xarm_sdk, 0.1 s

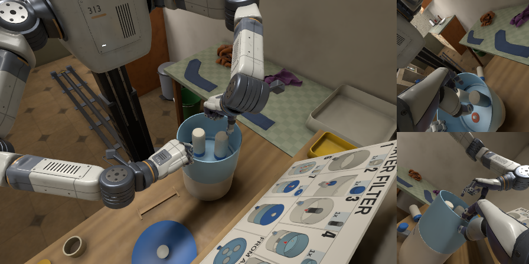R 514 -65 267, 0 57 -82, 0 82 57, 0, tips 14 39 123, 23 53 125, 6 53 125, -10 43 56, -22 42 51. L 527 80 317, 0 0 -100, 94 -34 0, 37, tips 15 -11 125, 15 -82 125, 7 -43 74, -10 -40 66, -21 -39 59. Base. Camera 803 -268 781, -49 44 -75, 68 73 -2
right.set_servo_cartesian([514.2, -64.6, 267.1, 145.5, 0.1, 179.9])
right.set_gripper_position(0)
right.move_thumb(14.4, 38.9, 123.4)
right.move_index(23.2, 53.1, 125.2)
right.move_middle(6.1, 52.6, 124.8)
right.move_ring(-10.1, 43.0, 56.0)
right.move_little(-22.3, 42.0, 51.4)
left.set_servo_cartesian([527.4, 80.1, 316.5, -179.8, -0.1, 69.9])
left.set_gripper_position(329)
left.move_thumb(15.4, -10.7, 124.5)
left.move_index(14.9, -82.3, 125.3)
left.move_middle(6.6, -43.3, 74.5)
left.move_ring(-9.9, -40.0, 65.9)
left.move_little(-21.3, -39.0, 59.2)
base.move(0.0, 0.0, 0.0)

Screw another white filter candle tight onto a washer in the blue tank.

right.set_servo_cartesian([514.2, -64.1, 267.1, 145.0, 0.2, 180.0])
right.move_thumb(16.9, 56.9, 115.9)
right.move_index(21.2, 42.6, 120.7)
right.move_middle(5.7, 42.1, 118.8)
right.move_ring(-10.4, 42.3, 56.2)
right.move_little(-21.4, 41.5, 50.9)
left.set_servo_cartesian([523.9, 81.8, 316.6, -179.8, -0.1, 72.4])
left.set_gripper_position(345)
left.move_thumb(15.4, -9.7, 124.5)
left.move_index(14.9, -84.3, 125.3)
left.move_middle(6.6, -43.3, 74.6)
left.move_ring(-10.0, -40.1, 65.7)
left.move_little(-21.0, -38.9, 58.8)
